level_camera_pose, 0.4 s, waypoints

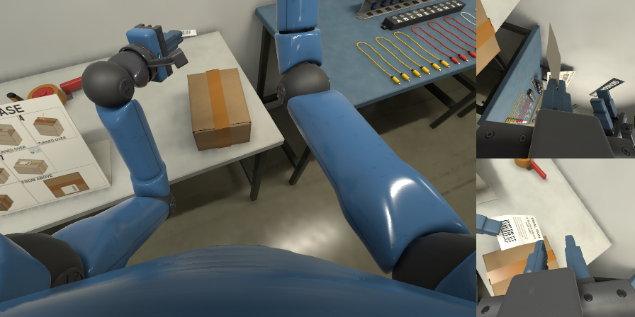R -64 205 579, -67 67 31, 6 -37 93, 28. L -146 308 488, 31 21 93, -2 -97 23, 0. Base. Head 0 61. Camera 1444, 0 88 48, 100 0 0
R484551395433567531506463593028 L463577372531521593498403523000 B500500500 E500500

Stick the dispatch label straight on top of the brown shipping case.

R483551395433568531506463593028 B492495483 E501500
